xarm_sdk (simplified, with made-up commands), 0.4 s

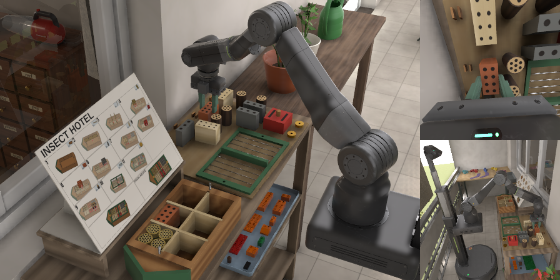R 651 -266 917, 0 0 -100, -100 6 0, 37. Base. Camera -94 1282 1995, 35 -74 -58, -90 -43 0
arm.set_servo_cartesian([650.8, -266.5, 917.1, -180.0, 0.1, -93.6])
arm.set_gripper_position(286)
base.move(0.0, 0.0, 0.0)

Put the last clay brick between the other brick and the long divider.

arm.set_servo_cartesian([648.3, -262.0, 999.1, -180.0, 0.1, -93.7])
arm.set_gripper_position(210)
base.move(0.1, -0.1, 0.0)
